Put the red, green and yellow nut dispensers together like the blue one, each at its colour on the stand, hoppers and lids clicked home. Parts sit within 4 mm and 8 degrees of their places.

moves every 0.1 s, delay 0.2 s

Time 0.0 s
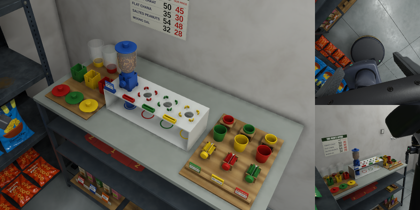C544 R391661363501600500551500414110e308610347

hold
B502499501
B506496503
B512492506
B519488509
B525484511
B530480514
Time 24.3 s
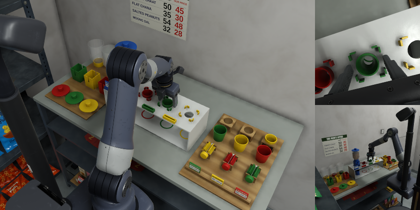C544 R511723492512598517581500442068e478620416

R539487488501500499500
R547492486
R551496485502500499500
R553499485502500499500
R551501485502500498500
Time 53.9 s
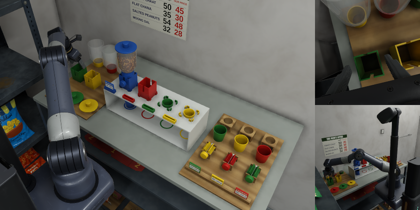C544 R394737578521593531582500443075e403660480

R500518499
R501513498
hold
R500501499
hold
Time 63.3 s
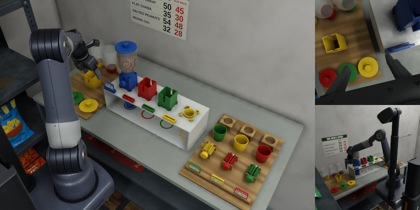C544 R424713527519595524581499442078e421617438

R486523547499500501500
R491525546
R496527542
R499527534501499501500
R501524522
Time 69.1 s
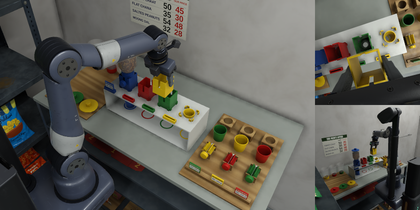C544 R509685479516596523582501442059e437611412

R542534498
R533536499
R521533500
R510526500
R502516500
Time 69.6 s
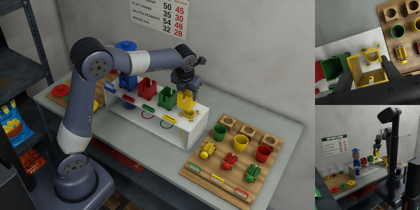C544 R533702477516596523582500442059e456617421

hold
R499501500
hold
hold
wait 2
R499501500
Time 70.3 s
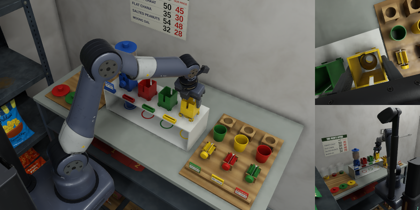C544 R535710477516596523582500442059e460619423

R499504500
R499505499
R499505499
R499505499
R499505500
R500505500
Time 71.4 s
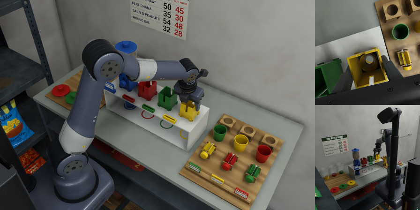C544 R535715477516596523582500442059e461620424

hold
hold
hold
hold
hold
hold
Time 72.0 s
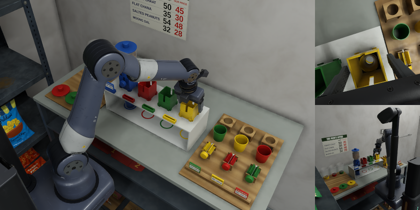C544 R535715477516596523582500442090e461620424

hold
R499495499
R499488499
R501480498
R502475496
R505475490499497500500
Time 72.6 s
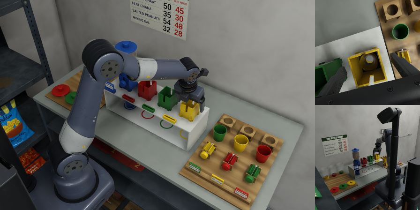C544 R535713477516596523582500442098e461620424

R511479481498492499500
R516486475498487499500
R516494476497484500500
R516500478497483500500
R516503479497482499500
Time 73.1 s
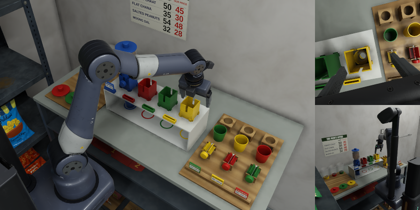C544 R540702470514596522588498452098e460619420

R516507480496482499500
R516509481496482499500
R515512482496482499500
R515512483497482499500
R515513485497482499500
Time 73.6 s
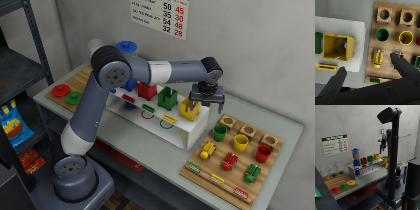C544 R548704459508598520598495483098e468622418

R515515485496482499500
R514516486496482499500
R514516486496482499500
R514517486497483500500
R513518487497482500500
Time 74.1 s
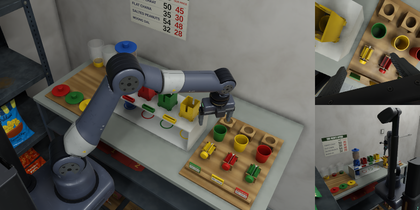C544 R557712451503599515598494518098e477628418

R514519487496482499500
R513518488496482499500
R513518488497482499500
R513519488497482499500
R513520488496482499500
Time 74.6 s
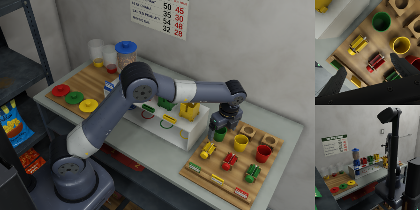C544 R564722444500600509587496550098e487636418

R512520489496483499500
R513524488497484499500
R513528488498486499500
R511528490498489499500
R506522495
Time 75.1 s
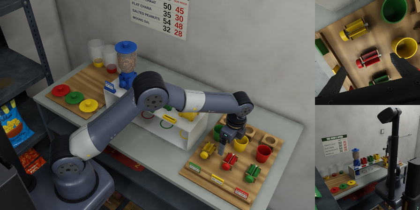C544 R571734437499600502566499575098e495645418

R502513498
R500505499
R499500500500500500500
hold
hold
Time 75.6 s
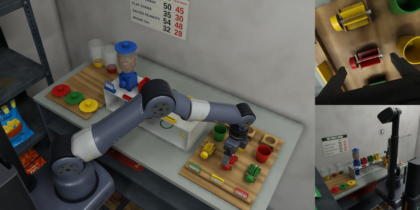C544 R575744434500600500558500581098e499651418

hold
hold
R498499500
hold
R498499500
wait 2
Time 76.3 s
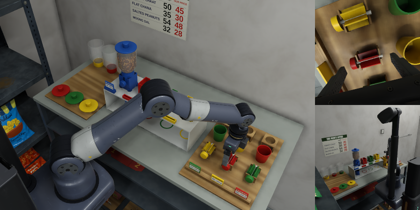C544 R575744435500600500558500581098e499651418

R500504498500499499500
R500509497
R500515498500499500500
R500518498
R500516499
R499511499
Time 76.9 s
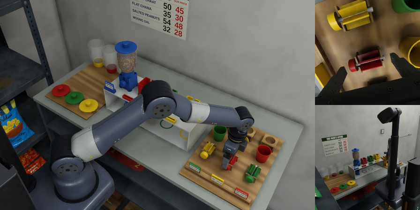C544 R575749434500600500557500582098e500652418

R498506500
hold
hold
hold
R499499499500500500478
hold
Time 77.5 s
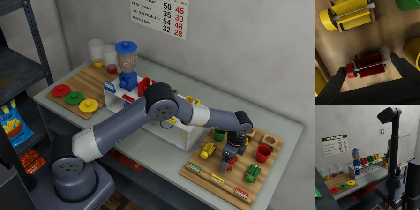C544 R575753434500600500557500582098e501654418

hold
hold
hold
hold
R500495500500500500495
R500488500
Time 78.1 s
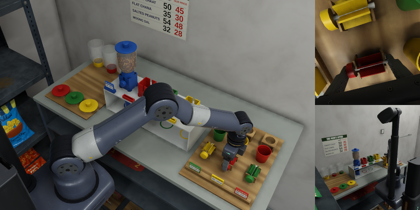C544 R575753434500600500557500582081e501654418

R499478500
R497470501
R492461505
R485454511
R478451516
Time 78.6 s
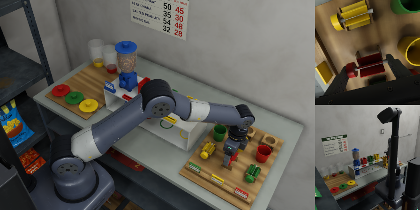C544 R574743434500600500557500582081e499651418

R474452520
R472457522
R470460524500500500500
R467462526
R465465527
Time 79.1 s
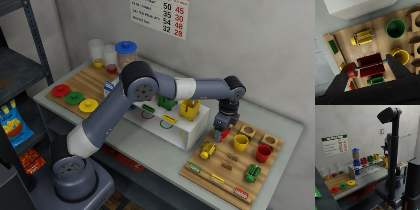C544 R562719445500600500557500582081e486636420

R463469528
R461473530
R459476532
R458479534
R458484533500501500500
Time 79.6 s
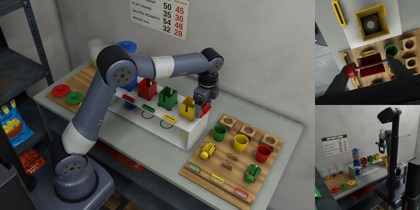C544 R542702461500600500557500582081e470625423

R458487534
R457491534
R457494534
R456496535
R457498535
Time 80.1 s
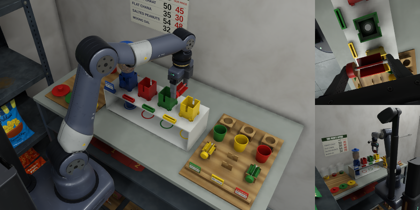C544 R520695480501600500558500582081e456619426

R456502535
R456506535
R460510532
R467514526
R477517518
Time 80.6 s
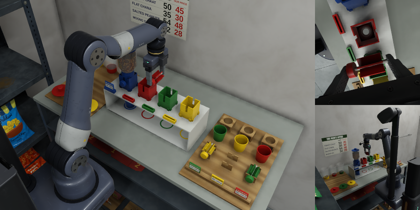C544 R496696499501600500558500582081e448618432

R488519509
R496514502
hold
R500501499
hold
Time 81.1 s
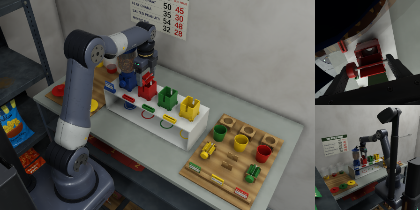C544 R488704506500600500558500582081e446620437

hold
hold
hold
R502499498
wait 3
R499500500
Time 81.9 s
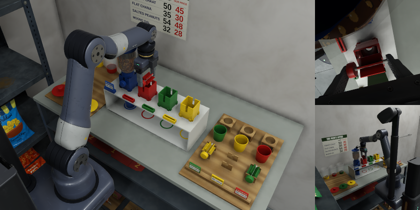C544 R488704506500600500558500582081e446620437

R498502500
R497503500
R498504500
R500505499
R500505499
R500505499
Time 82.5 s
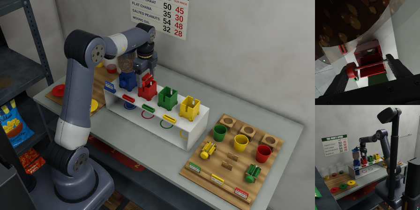C544 R487706507500600500558500582081e446620437

R500505499
R500505499
R500504499
R500505499
R500505499
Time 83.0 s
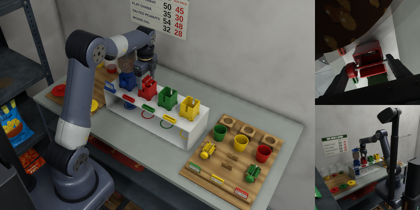C544 R487709507500600500558500582081e447620438

R500505499
R500505499
R500505499
R500505499
R500505499
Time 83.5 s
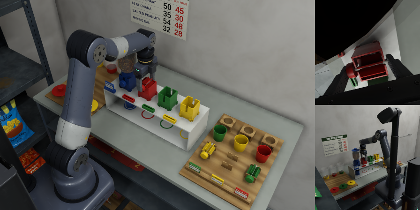C544 R487712507500600500558500582081e447621439

R500505499
R500505499
R500504499
R500504499
R500505499
